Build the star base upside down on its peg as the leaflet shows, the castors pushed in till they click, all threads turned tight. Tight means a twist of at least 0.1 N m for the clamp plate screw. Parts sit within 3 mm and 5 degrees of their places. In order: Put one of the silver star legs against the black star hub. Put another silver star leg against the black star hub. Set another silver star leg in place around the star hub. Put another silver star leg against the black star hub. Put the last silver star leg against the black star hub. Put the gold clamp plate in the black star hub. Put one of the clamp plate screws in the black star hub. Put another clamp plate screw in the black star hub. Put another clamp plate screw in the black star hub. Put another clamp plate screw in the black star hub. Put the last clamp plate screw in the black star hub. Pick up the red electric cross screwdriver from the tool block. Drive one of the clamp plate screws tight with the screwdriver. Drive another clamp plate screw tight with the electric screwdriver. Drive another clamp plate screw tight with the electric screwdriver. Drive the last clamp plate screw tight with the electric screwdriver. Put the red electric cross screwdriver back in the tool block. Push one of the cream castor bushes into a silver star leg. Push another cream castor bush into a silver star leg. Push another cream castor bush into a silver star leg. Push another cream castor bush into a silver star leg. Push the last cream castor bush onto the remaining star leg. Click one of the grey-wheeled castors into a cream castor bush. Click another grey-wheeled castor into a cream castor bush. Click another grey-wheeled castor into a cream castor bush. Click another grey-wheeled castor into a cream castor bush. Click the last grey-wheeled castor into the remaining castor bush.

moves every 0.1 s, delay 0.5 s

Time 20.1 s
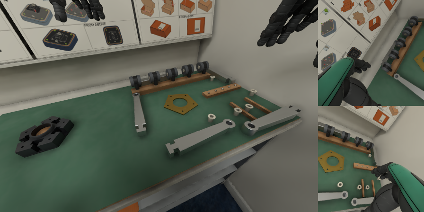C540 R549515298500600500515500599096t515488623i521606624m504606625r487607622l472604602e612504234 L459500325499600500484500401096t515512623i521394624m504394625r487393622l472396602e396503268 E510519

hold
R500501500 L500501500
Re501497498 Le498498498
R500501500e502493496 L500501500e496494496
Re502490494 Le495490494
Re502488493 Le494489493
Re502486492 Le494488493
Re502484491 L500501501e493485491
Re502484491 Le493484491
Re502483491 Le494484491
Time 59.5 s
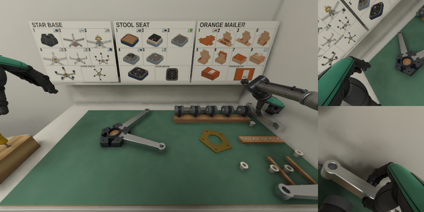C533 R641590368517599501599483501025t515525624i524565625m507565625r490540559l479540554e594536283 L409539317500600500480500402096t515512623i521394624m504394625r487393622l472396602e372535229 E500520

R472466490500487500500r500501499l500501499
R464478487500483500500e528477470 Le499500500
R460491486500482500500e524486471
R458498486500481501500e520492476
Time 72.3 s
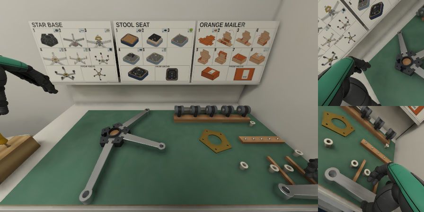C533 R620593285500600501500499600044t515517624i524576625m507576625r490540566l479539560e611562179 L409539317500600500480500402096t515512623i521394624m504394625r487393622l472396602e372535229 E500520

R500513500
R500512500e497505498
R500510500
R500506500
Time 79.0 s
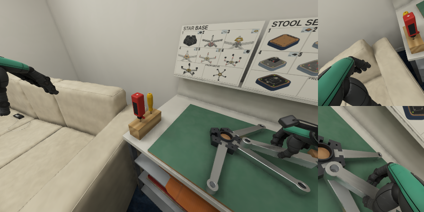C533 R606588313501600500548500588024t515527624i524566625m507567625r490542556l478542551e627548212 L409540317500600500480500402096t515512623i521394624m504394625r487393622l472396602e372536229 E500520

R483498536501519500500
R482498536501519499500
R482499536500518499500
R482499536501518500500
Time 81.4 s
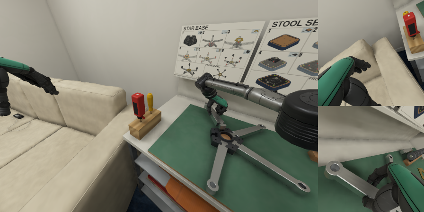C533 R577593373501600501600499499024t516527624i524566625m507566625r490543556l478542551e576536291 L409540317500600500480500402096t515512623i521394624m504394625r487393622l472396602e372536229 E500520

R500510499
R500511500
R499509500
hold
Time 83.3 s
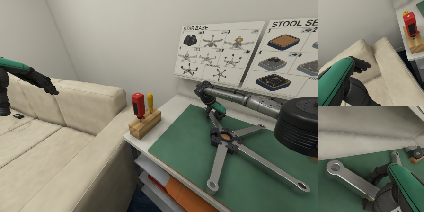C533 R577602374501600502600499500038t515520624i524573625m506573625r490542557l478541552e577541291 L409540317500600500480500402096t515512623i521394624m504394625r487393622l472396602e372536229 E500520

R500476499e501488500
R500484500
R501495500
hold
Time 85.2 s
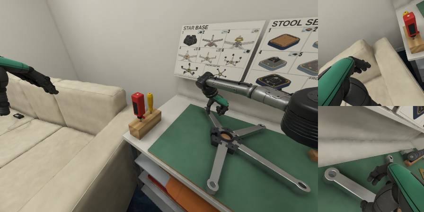C533 R577592373501600502600499500044t518518625i524578625m506577625r490540566l478539560e577535291 L409540317500600500480500402096t515512623i521394624m504394625r487393622l472396602e372536229 E500520

Rt493511491i499499501m499504497l496521491
Rt496495504i494479517m499484512r502496503l499503498
Rt494479512i490445528m499430520r502455517l502482511
Rt482465513i492419522m501399488r505413498l512441506
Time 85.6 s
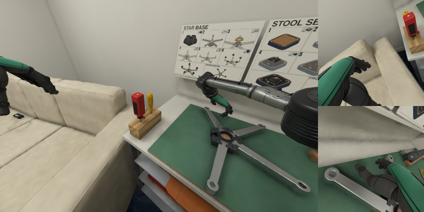C533 R577592373501600502600499500044t572581590i527637604m505642612r483604621l467577605e577535291 L409540317500600500480500402096t515512623i521394624m504394625r487393622l472396602e372536229 E500520

Rt471455503i497432508m502415460r507413461l518426481
Rt471462494i500461498m502459455r505448448l515443461
Rt479474493m501491477r502485463l510478464
Rt491490497i500497499m501498493
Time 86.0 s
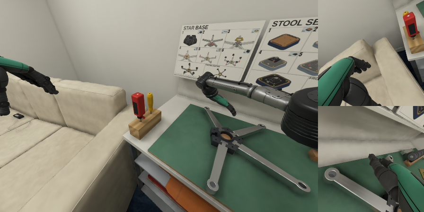C533 R577592373501600502600499500021t559599578i523629611m504642612r483635607l458616593e577535291 L409540317500600500480500402096t515512623i521394624m504394625r487393622l472396602e372536229 E500520

Rt495497497m501500495r500500496l501499494
R508498496500499501500t499499498m500500496l500500496
R522494490499497502500t499499498l500501496
R536493484499496503500l500501498
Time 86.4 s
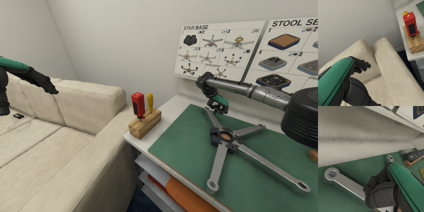C533 R577592373501600502600499500000t530552584i517549625m506544581r490541573l476539572e577535291 L409540317500600500480500402096t515512623i521394624m504394625r487393622l472396602e372536229 E500520

R546496480499495504500t499500499
R550499478499494504500t499501499e545494471
R551500477499493504500e541495470
R551499477499494504500t499501499
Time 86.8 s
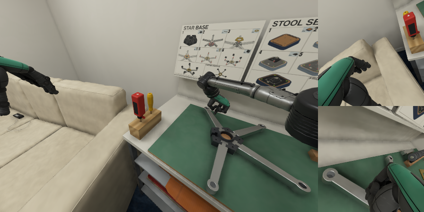C533 R579591372500600502600500502000t523544582i517548624m506544575r490540566l478538561e579535290 L409540317501600500480500402096t515512623i521394624m504394625r487393622l472396602e372536229 E500520

R551499478499494504500
R551500477498494504500
R551500477498494504500
R550500478499494504500
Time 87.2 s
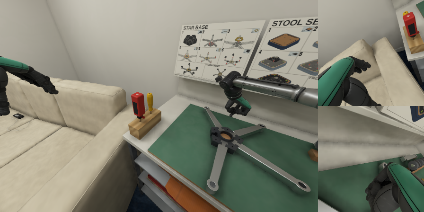C533 R598590364495600501599505510000t522544581i517547624m506544574r490541566l478539560e597532281 L409540317500600500480500402096t515512623i521394624m504394625r487393622l472396602e371536229 E500520

R551500478499494504500e517503472
R551499478499494504500e513500476
R551499478499494504500
R550500477499494504500
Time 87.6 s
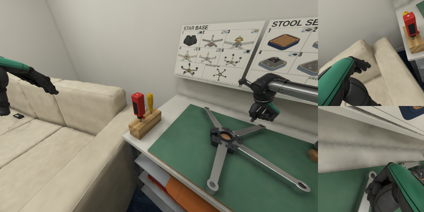C533 R621590354489599497598512519000t521544580i517547624m506544574r490541566l478539560e612533267 L409540317500600500480500402096t515512623i521394624m504394625r487393622l472396602e372536229 E500520

R550501477499494503500
R548500479499494503500
R545502481499495503500
R536506484500496503500
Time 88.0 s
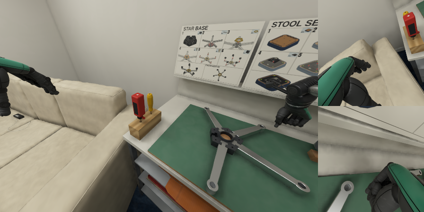C533 R642591345483598494594518528000t521544580i517547624m506544574r490541566l478539560e619535256 L409541317500600500480500402096t515512623i521394624m504394625r487393622l472396602e372536229 E500520

R524511489500497502500
R514511494500498500500
R506506498
hold
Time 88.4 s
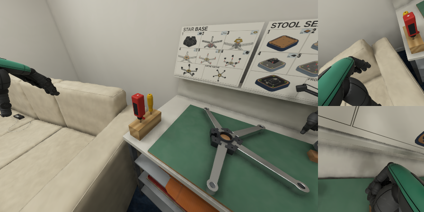C533 R664591336478597491590524536000t521544580i517547624m506544574r490541566l478539560e622537251 L409541317500600500480500402096t515512623i521394624m504394625r487393622l472396602e372536229 E500520

hold
R500505500
R501511500
R501513500
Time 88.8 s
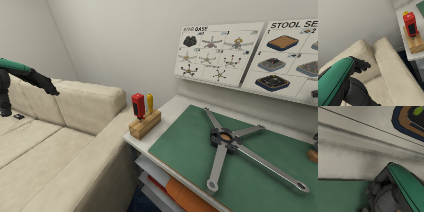C533 R673595332476596490588526539000t521544580i517547624m506544574r490541566l478539560e622539252 L409541317500600500480500402096t515512623i521394624m504394625r487393622l472396602e372536229 E500520

R502511500
R504507497
R507502495
R509500493
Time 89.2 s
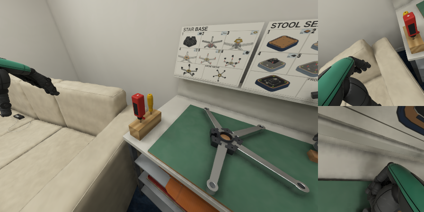C533 R673597332476597490588526539000t521544580i517547624m506544574r490541566l478539560e622539252 L409541317500600500480500402096t515512623i521394624m504394625r487393622l472396602e372536229 E500520

R509500493
R510500493
R509499493
R507496495
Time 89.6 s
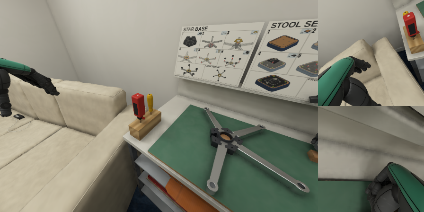C533 R675601331476597490588526539000t521544580i517547624m506544574r490541566l478539560e621541253 L409541317500600500480500402096t515512623i521394624m504394625r487393622l472396602e372536229 E500520

R505492496i499503501
R500487499
R498485501i499503501
R498490502i500501500
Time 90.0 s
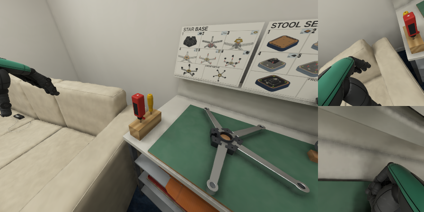C533 R679601329476597490588526539000t521544580i518546624m506544574r490541566l478539560e621541253 L409541317500600500480500402096t515512623i521394624m504394625r487393622l472396602e372536229 E500520

Ri500499500
hold
hold
R499491497504500497500
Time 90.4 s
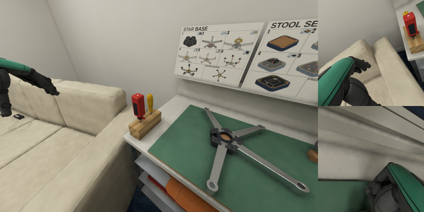C533 R680597327476597490588526539000t521544580i517549625m506544574r490541566l478539560e622540252 L409541317500600500480500402096t515512623i521394624m504394625r487393622l472396602e372536229 E500520

R497481495509500493500
R498475491513498491500
R500475489513496490500
R506480486512494489500
R511485485510491489500e503512462
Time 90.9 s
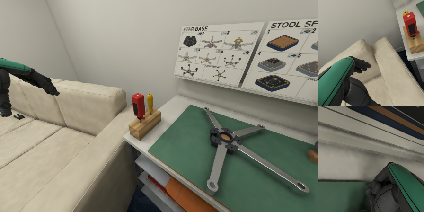C533 R680596328476597490588526539000t521544580i517548625m506544574r490541566l478539560e622540252 L409541317500600500480500402096t515512623i521394624m504394625r487393622l472396602e372536229 E500520

R518491482507488489500e500513469
R522496481505486490500e500513474 Le500502502
R524498480503485490500e498509478
R525501479502485490500e497509482
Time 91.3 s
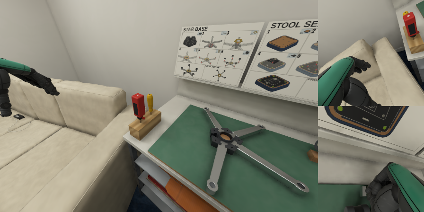C533 R680586325489599505589508544000t521544580i517548625m506544574r490541566l478539560e627540234 L409541317500600500480500402096t515512623i521394624m504394625r487393622l472396602e372536229 E500520

R526505480500484492500e499505490
R526511483497484495500
R522518491492488501500
R516522499489493506500
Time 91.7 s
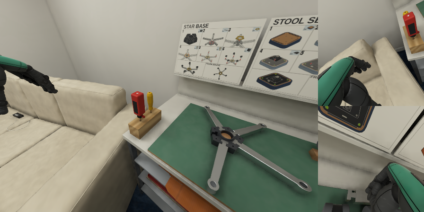C533 R687580317504599516580487558000t521544580i517548625m506544574r490541566l478539560e628543218 L409539317500600500480500402096t515512623i521394624m504394625r487393622l472396602e372535228 E500520

R509522503488497508500
R505517504490500506500
R502508503494500503500
hold
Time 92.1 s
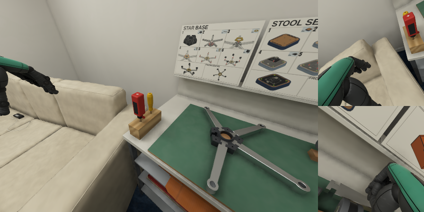C533 R699583310511598517562480575000t521544580i517548625m506544574r490541566l478539560e628546215 L409540317500600500480500402096t515512623i521394624m504394625r487393622l472396602e372536229 E500520

hold
hold
hold
Rt499500508i499509503m500500504
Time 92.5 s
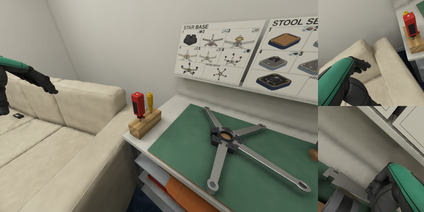C533 R703592309501600502559498581000t521544580i517548625m506544574r490541566l478539560e628541231 L409540317500600500480500402096t515512623i521394624m504394625r487393622l472396602e372536229 E500520

Rt498492528i500527504m499503520
Rt495469543i501544503m499523542
Rt495446534i506545498m500555545l501500500
Rt496451516i505527497m501553530
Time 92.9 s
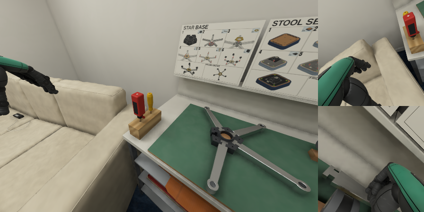C533 R703593309500600500558500581000t521544580i517548625m506544574r490541566l478539560e627540234 L409540317500600500480500402096t515512623i521394624m504394625r487393622l472396602e372536229 E500520

Rt499473502i503516496
Rt500490499i503511497m501517500
Rt500496499m501509499
Rt500505500i502502499m500498499
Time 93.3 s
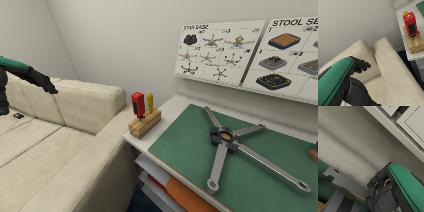C533 R703593309500600500558500581007t519538607i517573629m505547596r490541566l478539560e627540234 L409540317500600500480500402096t515512623i521394624m504394625r487393622l472396602e372536229 E500520

R500497498502500499500t499511501i501492501m500489500
R498493497505500496500t500515501i500487501m500488500
R497490496508500494500t500514500i500488500m500487500
R496488495510500493500t500512500i500490499m500488500
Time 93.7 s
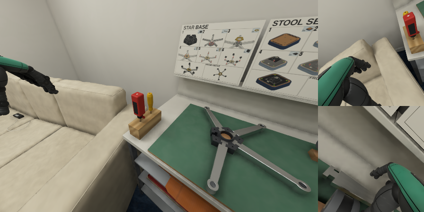C533 R703593309500600500558500581094t515491624i522600626m506600626r490541566l478539560e627540234 L409540317500600500480500402096t515512623i521394624m504394625r487393622l472396602e372536229 E500520

R496488494511500493500t500512500i500490500m500488500
R496488495510500493500t500506500i500488500m500489500
R498493497506500496500t500504500i500495500m500495500
R500499500t500503500i500495500m500496500
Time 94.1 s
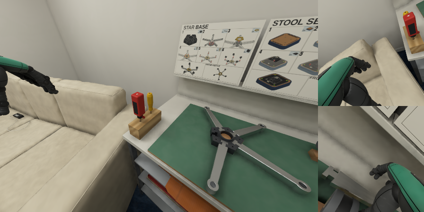C533 R703591309503600503558496581081t515499624i524596626m506594625r490541566l478539560e628541229 L409540317500600500480500402096t515512623i521394624m504394625r487393622l472396602e372536228 E500520

R502506503496500503500t500503500i500497500
R503511504491500507500t500501500i500498500
R503513505490500508500t500508499i500495499m500495499r500500498l501501498
R503513505490500507500t500501500i500499500m500499500r500499500l501500500
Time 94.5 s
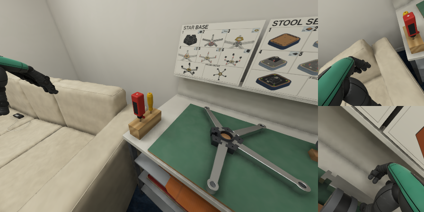C533 R702586307514597518557477579053t515513624i524583626m506580625r490541566l478539560e628546215 L409540317500600500480500402096t515512623i521394624m504394625r487393622l472396602e372536229 E500520

R503510504491500506500m500501500
R503507503493500505500r500500501
hold
hold
